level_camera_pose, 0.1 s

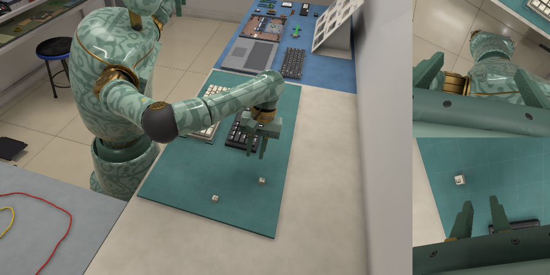R 144 618 557, -7 97 -23, -96 -1 27, 26. L -96 404 1122, 0 100 0, -7 0 -100, 110. Base. Camera 697, 0 70 71, 100 0 0
R536655389493597477404499527026 L476601530500600500493500400110 B500500500

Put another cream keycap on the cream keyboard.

R540657378494597476404500527026
